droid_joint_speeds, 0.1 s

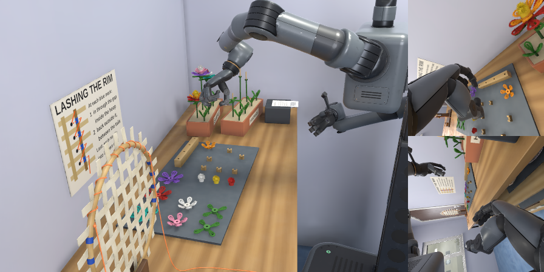R joints -43 15 -10 111 -75 83 -160, 217 -57 941, -34 83 44, 64 55 -53, 50, tips 17 13 124, 27 79 125, 6 80 125, -16 80 121. L joints 108 55 -107 96 -106 91 -91, 556 199 1036, -19 34 -92, -81 -59 -5, 14, tips 17 -25 108, 26 -68 109, 6 -44 75, -13 -40 66. Torso joints 683. Base. Camera -25 1328 1491, 45 -79 -41, -88 -47 -5

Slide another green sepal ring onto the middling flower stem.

[-0.01, 0.01, 0.01, 0.02, 0.01, 0.00, 0.02, 0.48, 0.000, 0.000, 0.000, 0.000, 0.000, 0.000, 0.000, 0.000, 0.000, 0.000, 0.000, 0.000, 0.11, 0.28, -0.51, 0.19, -0.06, 0.17, 0.51, 0.85, 0.000, 0.000, 0.000, 0.000, 0.000, 0.000, 0.000, 0.000, 0.000, 0.000, 0.000, 0.000, -0.008, 0.000, 0.000, 0.00]
